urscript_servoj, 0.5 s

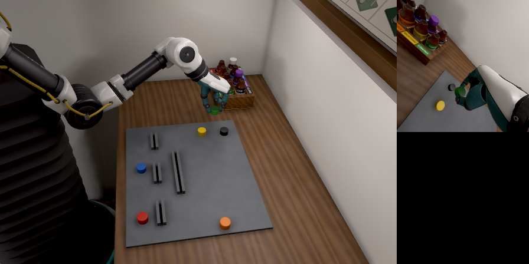R joints 27 0 86 -19 -81 16, 562 -292 109, -6 -13 -99, 93 -36 -1, 12, tips 15 27 124, 15 64 125, 7 45 63, -10 43 56, -22 41 51. Torso joints 447. Base. Camera 53 -921 735, 43 60 -67, 83 -56 3
servoj([0.4720, 0.0037, 1.4991, -0.3266, -1.4059, 0.2740])
rq_move(222)
set_thumb([0.015, 0.027, 0.124])
set_index([0.015, 0.064, 0.125])
set_middle([0.007, 0.045, 0.063])
set_ring([-0.010, 0.043, 0.056])
set_little([-0.022, 0.041, 0.051])
set_torso([0.447])
set_base([0.000, 0.000, 0.0000])

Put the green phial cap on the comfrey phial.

servoj([0.7365, -0.0640, 1.1503, -0.1682, -1.2427, -0.0379])
rq_move(255)
set_thumb([0.016, 0.042, 0.120])
set_index([0.017, 0.050, 0.121])
set_little([-0.021, 0.041, 0.051])
set_base([0.000, 0.000, -0.0005])
